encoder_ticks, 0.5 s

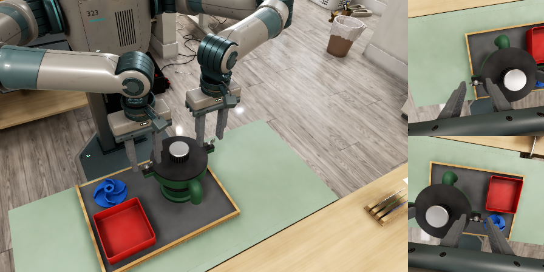R joints 107 24 -101 90 -74 86 65, 639 -95 181, 0 0 -100, -1 -100 0, 50. L joints 101 24 -92 89 -80 93 66, 639 90 182, 0 0 -100, 0 -100 0, 50. Torso joints 585. Base. Camera 1121 -231 781, -59 37 -72, 49 87 5
3270,2319,898,3072,1201,3031,2782,50,3202,2320,1004,3066,1142,3107,2794,50,585,0,0,2048

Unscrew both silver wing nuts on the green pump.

3257,2319,892,3078,1190,3019,2781,26,3193,2322,993,3073,1134,3092,2799,26,585,0,0,2048
